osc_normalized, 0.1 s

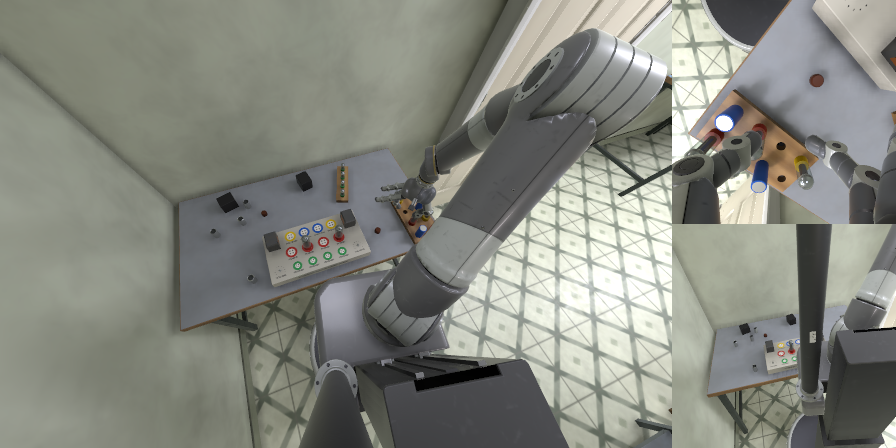R 445 -216 962, 3 4 -100, 65 76 5, 50, tips 0 -38 176, 30 122 160, 0 35 178, -30 125 157. Camera 5 146 1728, 48 -7 -87, -16 -99 0

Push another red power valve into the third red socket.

[0.010, -0.113, -0.036, -0.001, -0.004, -0.010, 0.34, 0.000, 0.000, 0.000, 0.000, 0.000, 0.000, 0.000, 0.000, 0.000, 0.000, 0.000, 0.000]
